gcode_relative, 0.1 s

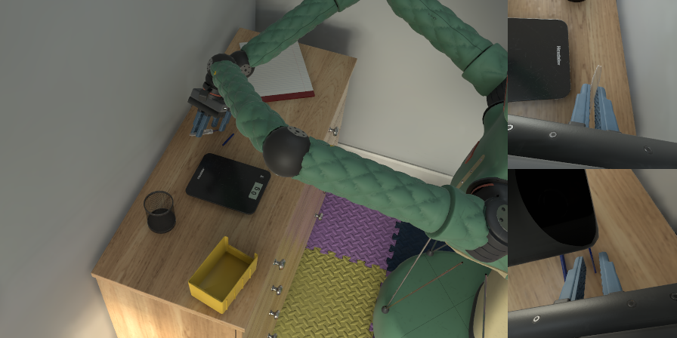R 912 1 29, 15 53 -83, 96 -27 0, 20. L 939 98 90, 16 60 -78, 97 -26 0, 8. Camera 344 1249 1569, 21 -58 -79, -93 -36 2

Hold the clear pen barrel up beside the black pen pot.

T1 G91 G1 X0.5 Y0.9 Z-1.7 A-0.4 B0.1 C-0.3 S20.1
T2 G91 G1 X0.0 Y0.0 Z0.0 A0.0 B0.0 C0.0 S0.1
